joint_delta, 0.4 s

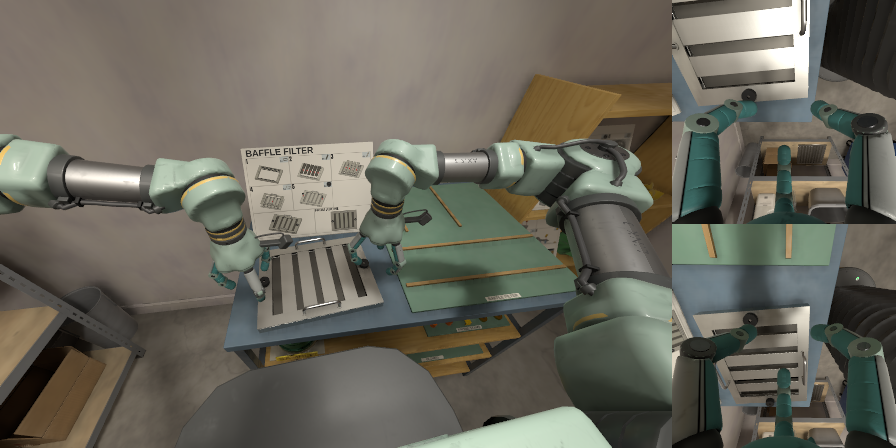R joints 97 42 -94 121 -119 107 77, 419 -172 1006, 0 0 -100, -84 54 0, 69, tips 0 -43 147, 37 21 147, -37 21 147. L joints 111 31 -111 121 -105 86 -92, 406 114 1007, 0 0 -100, -89 -46 0, 70, tips 0 43 147, 37 -21 146, -37 -21 147. Torso joints 391. Base. Camera 108 -16 1431, 72 -13 -68, -18 -98 0

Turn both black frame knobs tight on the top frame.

done
